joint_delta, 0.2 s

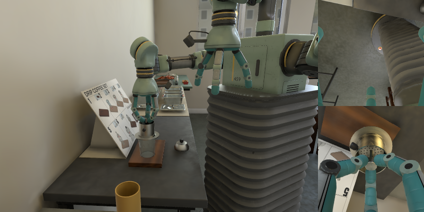R joints 84 20 -75 92 -142 130 148, 516 -70 164, 0 0 -100, 56 83 0, 12, tips 0 -13 146, 12 7 146, -13 7 146. L joints 115 39 -87 119 -104 119 -39, 385 158 305, 0 0 -100, 18 -98 0, 142, tips 0 82 147, 71 -41 147, -71 -41 147. Torso joints 344. Base. Camera 765 571 386, -41 -88 -25, -90 43 -2

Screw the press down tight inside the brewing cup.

R497499501498496501510488t500511494i484491490m515492490 B500500500
